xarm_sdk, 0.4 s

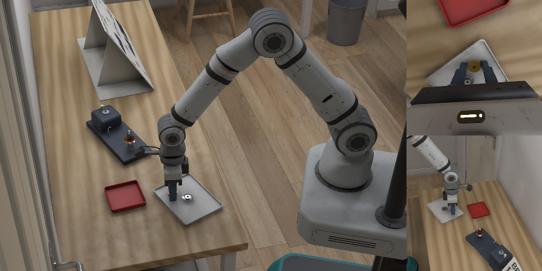R 529 155 19, 1 0 -100, 31 -95 0, 36. Camera 166 1500 1356, 16 -76 -63, -98 -21 1
arm.set_servo_cartesian([529.1, 155.3, 18.6, 179.9, -0.4, 18.0])
arm.set_gripper_position(277)

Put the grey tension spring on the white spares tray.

arm.set_servo_cartesian([535.9, 148.7, 51.7, 179.9, -1.5, 17.0])
arm.set_gripper_position(200)
